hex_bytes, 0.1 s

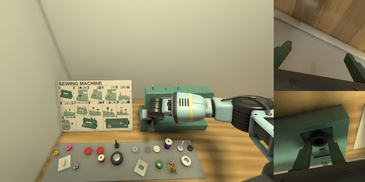R 81 563 454, -1 91 42, -100 0 -3, 33. L -335 1026 -208, -12 99 0, 26 3 -97, 110. Base. Head -15 38. Camera 1398, 0 61 79, 100 0 0

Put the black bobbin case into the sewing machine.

807801811800800800C9C800800800800800800000800800800800800
